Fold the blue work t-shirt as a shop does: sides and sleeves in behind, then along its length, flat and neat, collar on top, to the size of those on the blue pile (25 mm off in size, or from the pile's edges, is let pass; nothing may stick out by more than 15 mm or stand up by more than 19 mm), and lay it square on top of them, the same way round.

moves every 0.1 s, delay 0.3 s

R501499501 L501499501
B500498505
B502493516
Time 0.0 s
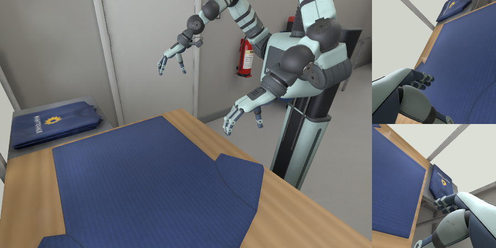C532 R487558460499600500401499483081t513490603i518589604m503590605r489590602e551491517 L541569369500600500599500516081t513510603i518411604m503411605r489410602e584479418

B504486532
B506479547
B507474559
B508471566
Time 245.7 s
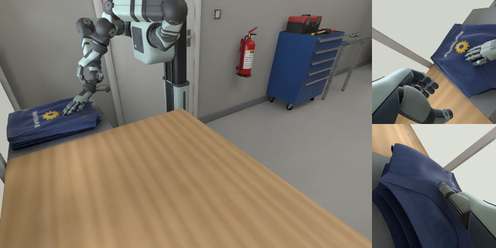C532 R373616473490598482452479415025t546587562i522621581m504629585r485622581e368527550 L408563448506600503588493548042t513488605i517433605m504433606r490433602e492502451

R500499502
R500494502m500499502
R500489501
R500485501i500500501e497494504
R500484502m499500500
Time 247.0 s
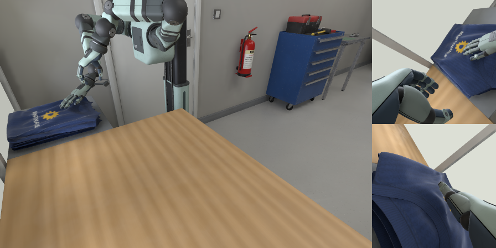C532 R372608474489598483446479418025t546587562i522620582m504629585r485621582e367522552 L408563448506600503588493548042t513488605i517433605m504433606r490433602e492503451

R494499510500508500500
R494498510500507501500m500501498
R494498511500507501500m500501498
R494499510500508500500
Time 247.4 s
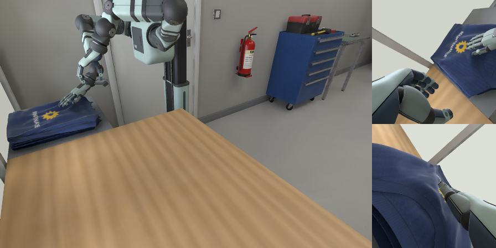C532 R369608478487598484437479425025t546587562i522620582m504629586r485621582e367523551 L408563448506600503588493548042t513488605i517433605m504433606r490433602e492502451

R495500509500508500500
R496499508500507500500
R497499506500506500500m500502497
R498501504500505500500
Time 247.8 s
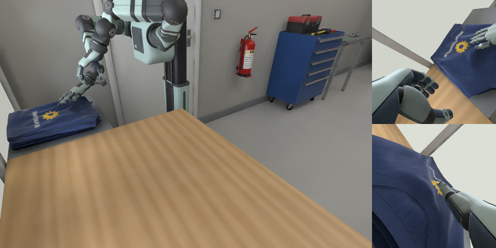C532 R367608482485598486429479433024t546587562i522620582m504627588r485621582e367523551 L408563448506600503588493548042t513488605i517433605m504433606r490433602e492503451

R499505503500503500500
R500510503
R500514503
R500515503
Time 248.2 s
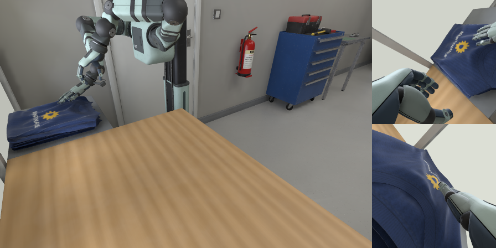C532 R365608484484598487424479439023t546587562i522620582m504627589r485621582e368524550 L408563448506600503588493548042t513488605i517433605m504433606r490433602e492503451

R500513502
R500510501
Rm500503496
Rm500503496
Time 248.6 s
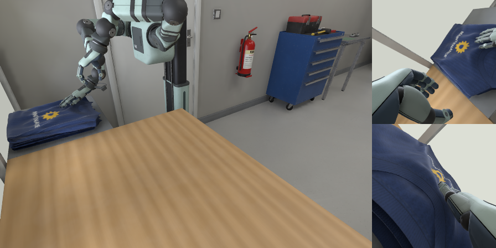C532 R365614484484598487424480439024t546587562i522620582m504627589r485621582e368528549 L408563448506600503588493548042t513488605i517433605m504433606r490433602e492502451

R500500502m500503495
Rm500503495
hold
Rm500503495
Ri500500499m500503495
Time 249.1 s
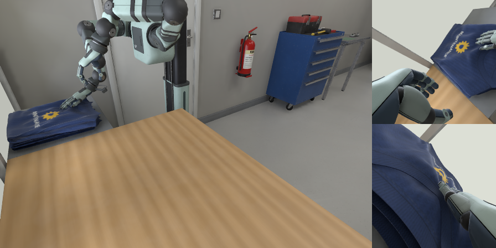C532 R365616484484598487424479439024t546587562i522620582m504628586r485621582e369530549 L408563448506600503588493548042t513488605i517433605m504433606r490433602e492502451

Rm500502494
R500497501m500503493
R500491501m500501496e497498503
R501485501m500499502
R501482502i500500501m500497506
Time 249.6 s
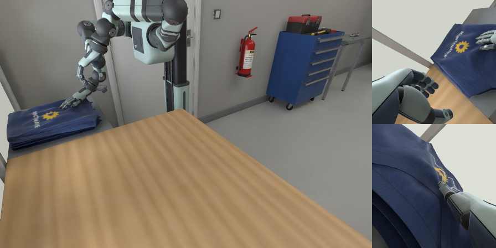C532 R365616484484598487424479439026t546587562i522620581m504631583r485621582e369530549 L408563448506600503588493548042t513488605i517433605m504433606r490433602e492502451

R502479502
R502476502501500499500
R502474503502500498500
R501473504502500497500
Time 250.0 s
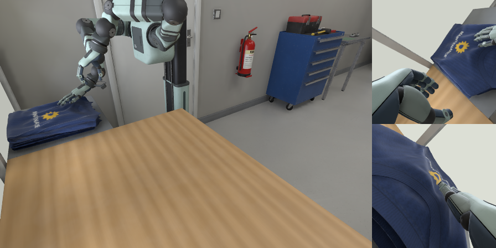C532 R365610485484598487424479439026t546587562i522621581m504630583r485621582e368527550 L408563448506600503588493548042t513488605i517433605m504433606r490433602e492502451

R502472505503500497500
R503471506503499496500
R503470508503499496500
R503470509503499496500e502473511
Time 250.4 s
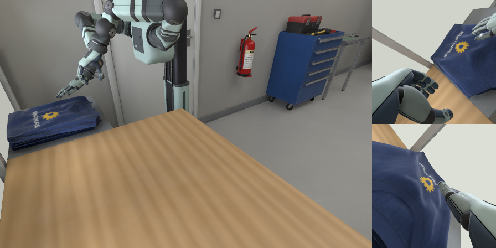C532 R366599485487599490423484438025t546587562i522620582m504629585r485621582e367519552 L408563448506600503588493548042t513488605i517433605m504433606r490433602e492502451

R503470510504500496500
R504470511504500496500e505472512
R505471513503499496500e505472514
R504473514503499496500
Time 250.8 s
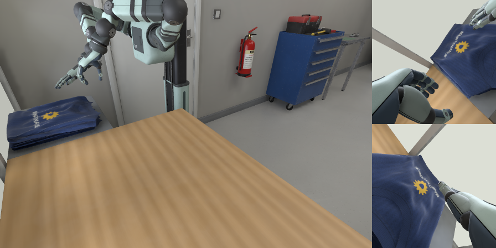C532 R367586489493600494423491437025t546587562i522620582m504629585r485621582e366509557 L408563448506600503588493548042t513488605i517433605m504433606r490433602e492502451

R504475514503500496500
R504476513503500497500
R505478513503499497500e505481513
R505480513502499497500e507481513
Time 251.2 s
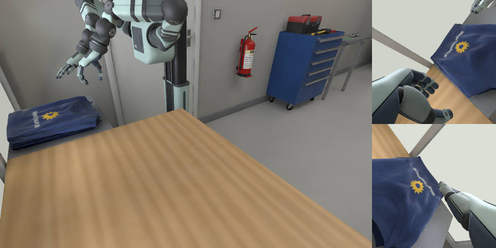C532 R369574494499600499423499436025t546587562i522620582m504629585r485621582e368497563 L408563448506600503588493548042t513488605i517433605m504433606r490433602e492502451

R504483512502500498500
R503485510502500498500
R502490507
R501496504
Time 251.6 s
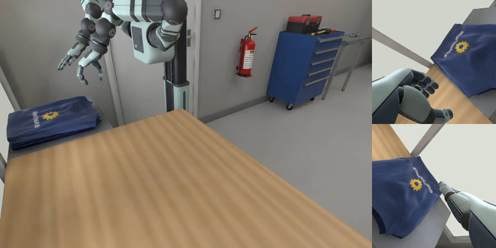C532 R372565499504600503424505435025t546587562i522620582m504629585r485621582e370489570 L408563448506600503588493548042t513488605i517433605m504433606r490433602e492502451

hold
hold
Lt504498500i500497500m500499500
Lt525485499i501486499m500490501r500496501
Lt542467488i503463490m500470500r499484500
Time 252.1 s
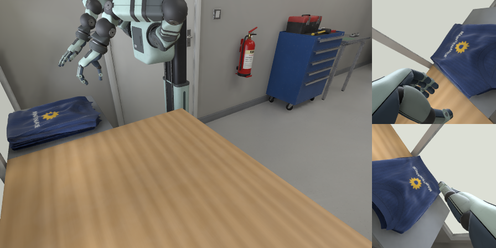C532 R372562501505600505424507435025t546587562i522620582m504629585r485621582e370487573 L408563448506600503588493548042t513488605i517433605m504433606r490433602e492502451

Lt540450473i504455481m500453491r497465494
Lt517443463i504464479m500452480r496455483
Lt491452467m500468481r497464481
Lt485472480i501492493
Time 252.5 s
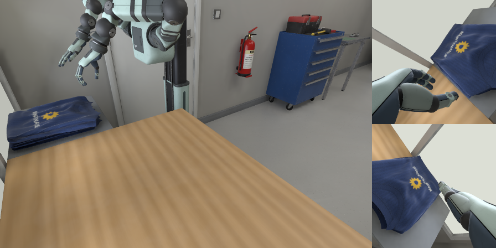C532 R372562501505600505424507435025t546587562i522620582m504629585r485621582e370487572 L408563448506600503588493548045t546468600i519408601m503413607r489423603e492502451

Lt489490494i501496496m500495495r499492492
Lt495498500
L501499499500501500500i500499498
L501501495500503501500i500499499
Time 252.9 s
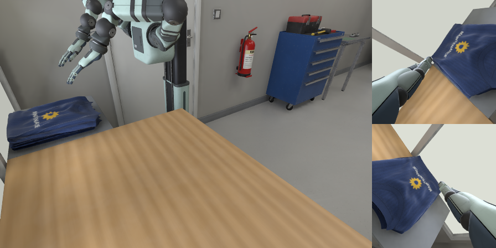C532 R372562501505600505424507435025t546587562i522620582m504629585r485621582e370487572 L408563448506600503588493548025t550414563i522380582m503372587r485381584e492502451

L501503491500504501500t500499499i500498498
L501504488500504501500i500498497
L501504487500505501500
R500499502 L501505487500506501500
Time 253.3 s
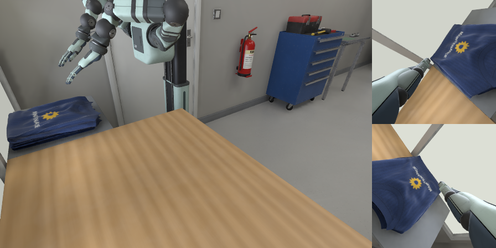C532 R372562501505600505424507435025t546587562i522620582m504629585r485621582e370487572 L408564446506600503589493545025t547414564i522380583m503372586r485378582e493504450

L501506486499507501500i500499499
L501507484499507501500i500498498
L500508483500508502500
L500509483500508502500i500498498
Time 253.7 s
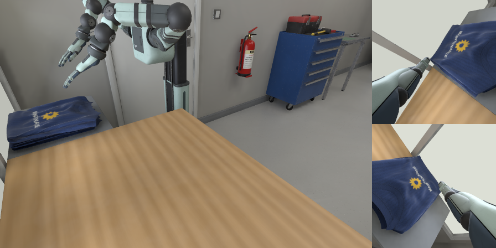C532 R372562501505600505424507435025t546587562i522620582m504629585r485621582e370487573 L408566440505600503592495538024t547413563i522381583m503372586r485378582e495508449

L500510483499508502500
L499511484499509501500
L498512484500509501500
L497513484500509502500
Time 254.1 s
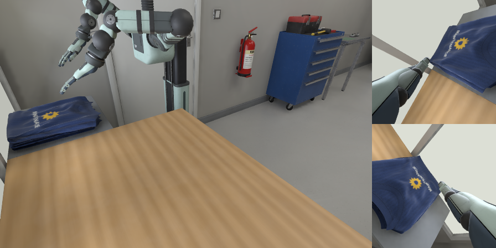C532 R372562501505600505424507435025t546587562i522620582m504629585r485621582e370487573 L408570432503600502596497527025t547413563i522379581m503372586r485378582e497512448

L497514484499509502500
L497515484499510502500
L496515485500510502500
L495516486500510502500
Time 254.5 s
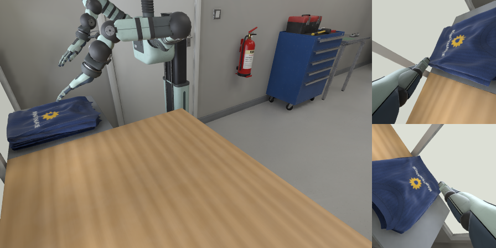C532 R372562501505600505424507435025t546587562i522620582m504629585r485621582e370487573 L407576424501600502599499513025t547413563i522379581m503372586r485378582e495514447

L494517487499510502500
L494517488499510502500
L493517489500510502500
L492518490500509502500
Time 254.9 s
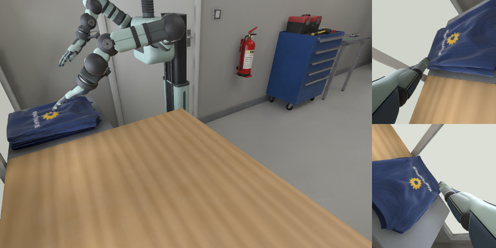C532 R372562501505600505424507435025t546587562i522620582m504629585r485621582e370487573 L404583417498600502600502497025t547413563i522379581m503372586r485378582e490515445

L492518491499509502500
L492517492499510502500
L491517493500509502500
L491517494500509502500
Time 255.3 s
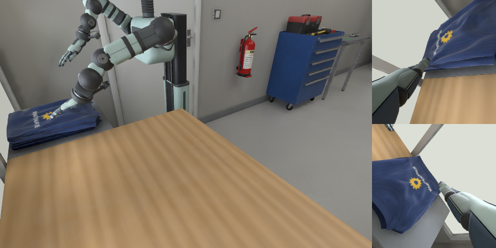C532 R372562501505600505424507435025t546587562i522620582m504629585r485621582e370487573 L401592412496600502598504483025t547413563i522379581m503372586r485378582e481518444

L491518494500509502500
L489519495500508501500
L489520496500507501500
L489520497500507501500
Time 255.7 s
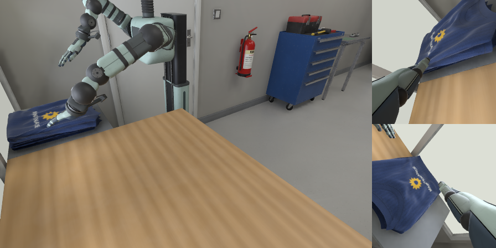C532 R372562501505600505424507435025t546587562i522620582m504629585r485621582e370487573 L397600408493600503595507468025t547413563i522379581m503372586r485378582e471523443

L490519498500507501500
L491516500500506501500
L493513502500505501500
L494511504499504501500
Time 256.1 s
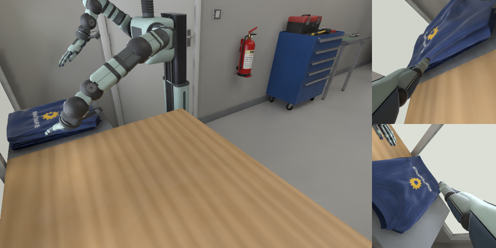C532 R372562501505600505424507435025t546587562i522620582m504629585r485621582e370487573 L391609406492600504590509458025t547413563i522379581m503372586r485378582e459534443

L495508507499503501500
L495506509
L496503509500500500500
hold
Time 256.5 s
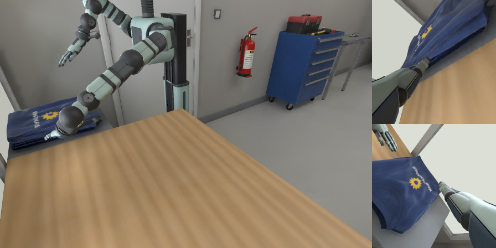C532 R372562501505600505424507435025t546587562i522620582m504629585r485621582e370487573 L388616406491600505587510451025t547413563i522379581m503372586r485378582e450546447

hold
hold
hold
hold
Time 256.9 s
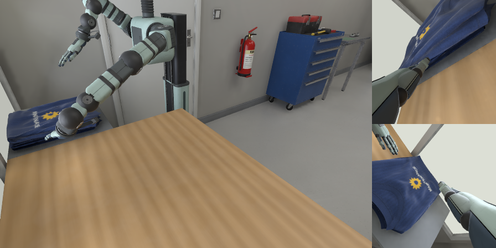C532 R372562501505600505424507435025t546587562i522620582m504629585r485621582e370487573 L386617408491599505587510451025t547413563i522379581m503372586r485378582e449546448

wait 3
L500498504
L500498506
L499498507
L498498506
L498499506
L498499506
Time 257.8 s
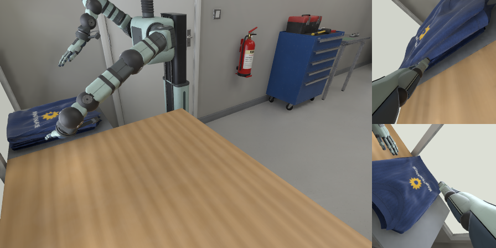C532 R372562501505600505424507435025t546587562i522620582m504629585r485621582e370487573 L386617409491599505587510451025t547413563i522379581m503372586r485378582e450545447

L499499506
L499498506
L499498506
L499499506
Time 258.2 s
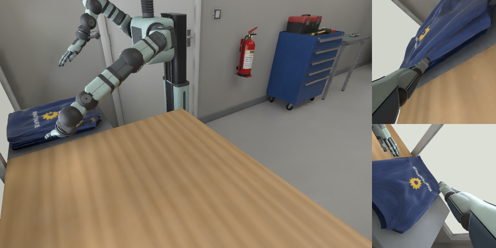C532 R372562501505600505424507435025t546587562i522620582m504629585r485621582e370487573 L385617410491599505587510451025t547413563i522379581m503372586r485378582e450544447

L499499506
L498498506
L498498505
L498499506
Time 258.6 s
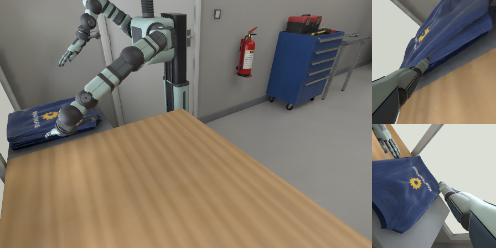C532 R372562501505600505424507435025t546587562i522620582m504629585r485621582e370487573 L384617412491599505587510451025t547413563i522379581m503372586r485378582e451542446

L498499506
L499498505
L499498506
L498499506
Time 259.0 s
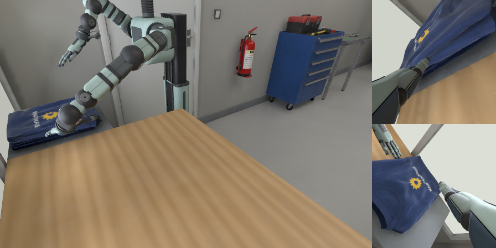C532 R372562501505600505424507435025t546587562i522620582m504629585r485621582e370487573 L383617414491599505587510451025t547413563i522379581m503372586r485378582e451541446

hold
hold
hold
Lm501499499
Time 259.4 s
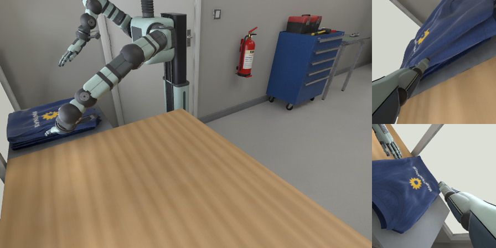C532 R372562501505600505424507435025t546587562i522620582m504629585r485621582e370487573 L382617415491599505587510451025t547413563i522379581m503372586r485378582e452540446

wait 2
L503498498
L506498494
L509498491
L510498490
L509498490
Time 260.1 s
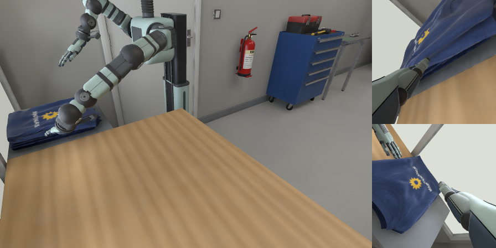C532 R372562501505600505424507435025t546587562i522620582m504629585r485621582e370487573 L383617414491599505587510451025t547413563i522379581m504371585r485378582e451541446

L508498491
L508495493500498500500
L508493497500497499500
L510489499499495499500
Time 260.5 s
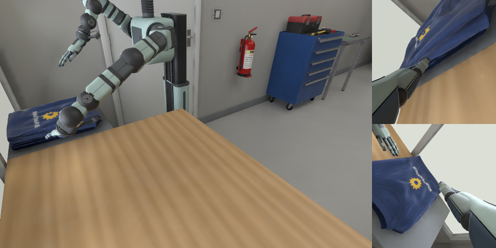C532 R372562501505600505424507435025t546587562i522620582m504629585r485621582e370487573 L386617409491599505587510451025t547413563i522379581m504371585r485378582e451544447

L512484501499494499500
L513478502500493499500
L514475504500493499500
L514474506499493499500e526475496
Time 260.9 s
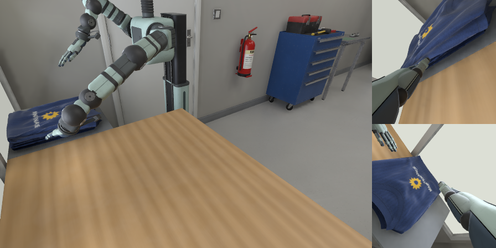C532 R372562501505600505424507435025t546587562i522620582m504629585r485621582e370487573 L390614407492600504589509456025t547413563i522379581m504371585r485378582e454541445

L513474507499493499500
L512476507500493499500
L511479508500492499500
L510480509500491498500
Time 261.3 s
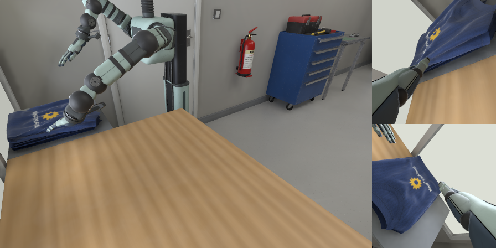C532 R372562501505600505424507435025t546587562i522620582m504629585r485621582e370487573 L395603408493600502594508466025t547413563i522379581m504371585r485378582e466528442

L510481509500491498500
L509481510501491498500
L508481511501491498500
L508481512500491499500
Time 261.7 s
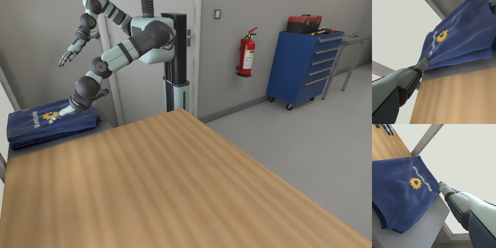C532 R372562501505600505424507435025t546587562i522620582m504629585r485621582e370487573 L400594411495600501597505478025t547413563i522379581m504371585r485378582e477521443

L508482513500491499500
L507482514500491498500
L506482514500491498500
L505483515500491498500
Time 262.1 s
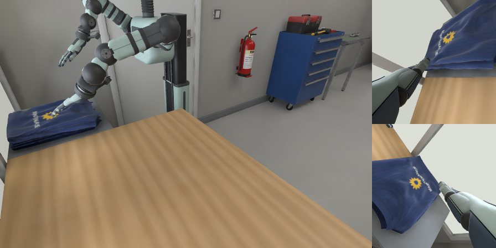C532 R372562501505600505424507435025t546587562i522620582m504629585r485621582e370487573 L404587415497600501600503491025t547413563i522379581m504371585r485378582e486517444

L505484516501490498500
L504484516501491498500
L504484516500491498500
L503485517500491499500
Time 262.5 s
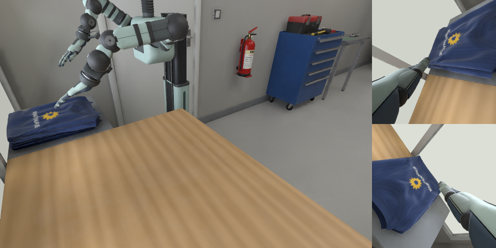C532 R372562501505600505424507435025t546587562i522620582m504629585r485621582e370487573 L407579420499600501600501505025t547413563i522379581m504371585r485378582e493515446

L503486518500492499500
L502487518500492498500
L501488518500492498500
L501489519500493498500
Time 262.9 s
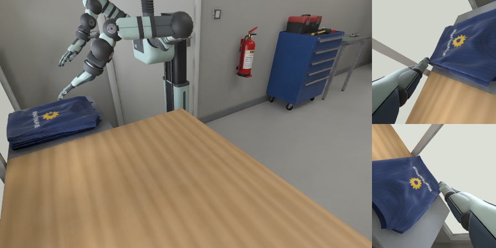C532 R372562501505600505424507435025t546587562i522620582m504629585r485621582e370487573 L408573427501600502598499519025t547413563i522379581m504371585r485378582e497514447

L501489519500493499500
L500490518500493499500
L500492518501493499500
L500492517500494499500e493493501
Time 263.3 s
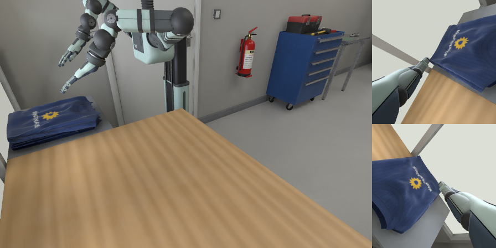C532 R372562501505600505424507435025t546587562i522620582m504629585r485621582e370487573 L409568435504600502595496531025t547413563i522379581m504371585r485378582e498511448

L499493516500494498500
L499494516500495498500
L499494515500496499500
L499495513500496500500
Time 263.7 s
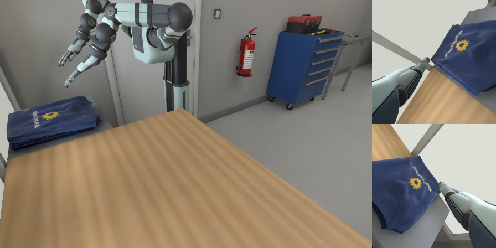C532 R372562501505600505424507435025t546587562i522620582m504629585r485621582e370487573 L409565441505600502592495540025t547413563i522379581m504371585r485378582e496508449

L500496511500496500500
L500497508
hold
hold
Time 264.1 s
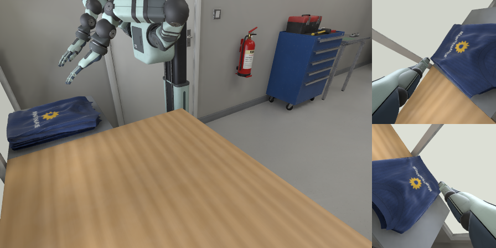C532 R372562501505600505424507435025t546587562i522620582m504629585r485621582e370487572 L408563447506600503588493546025t547413563i522379581m504371585r485378582e493504450

hold
hold
hold
L500500501
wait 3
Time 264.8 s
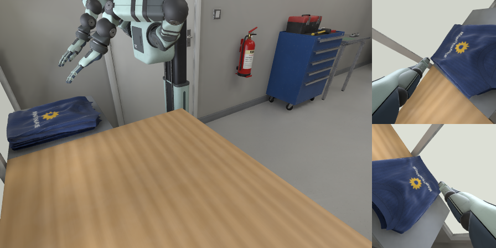C532 R372562501505600505424507435025t546587562i522620582m504629585r485621582e370487572 L408563448506600503588493547025t547413563i522379581m504371585r485378582e493502451

L502501499500502500500
L505503495500504500500
L506504492500505501500
L507505491500506502500
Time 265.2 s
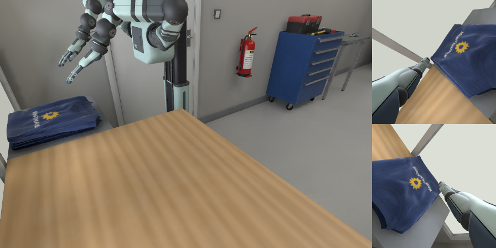C532 R372562501505600505424507435025t546587562i522620582m504629585r485621582e370487572 L408563448506600503588493547025t547413563i522379581m504371585r485378582e493502451

L508506490500507502500
L508507490500507502500
L508509490500508502500
L508509489499509502500
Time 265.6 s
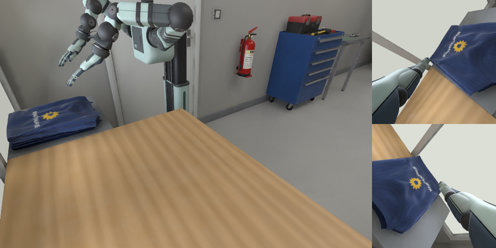C532 R372562501505600505424507435025t546587562i522620582m504629585r485621582e370487572 L411566444504600503592495539025t547413563i522379581m504371585r485378582e497508450

L509510488499510502500
L509511488500510502500
L508513488500510502500
L508514488500510502500
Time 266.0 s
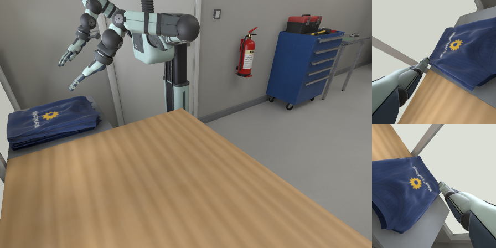C532 R372562501505600505424507435025t546587562i522620582m504629585r485621582e370487573 L414570438502600502596498527025t547413563i522379581m504371585r485378582e503516449

L508514489500511502500
L508515489499512502500
L507516490499512503500
L506516490500511503500
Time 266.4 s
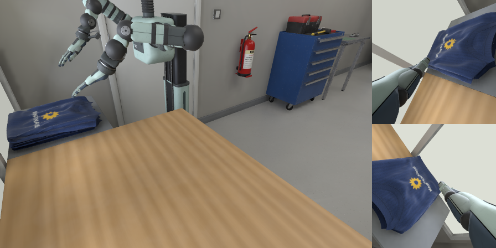C532 R372562501505600505424507435025t546587562i522620582m504629585r485621582e370487573 L417576432499600503599501512025t547413563i522379581m504371585r485378582e507524449

L506517491500511502500
L505517492500512502500
L504518493499512503500
L504518493499512503500
